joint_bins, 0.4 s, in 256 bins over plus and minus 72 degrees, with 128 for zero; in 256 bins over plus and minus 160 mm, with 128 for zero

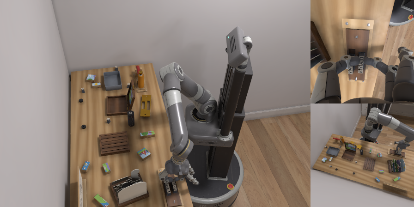R joints -24 36 71 97 -66 89 -118, 220 512 47, 8 -1 -100, -96 -26 -7, 7, tips 0 -18 158, 30 106 171, 0 13 160, -30 111 168. Torso joints 514. Base. Camera 254 1374 1433, 5 -71 -71, -100 -8 1

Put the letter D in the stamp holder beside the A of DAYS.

128 128 128 128 128 128 128 28 128 120 129 128 131 126 128 135 128 128 129 128 128 128 128 128
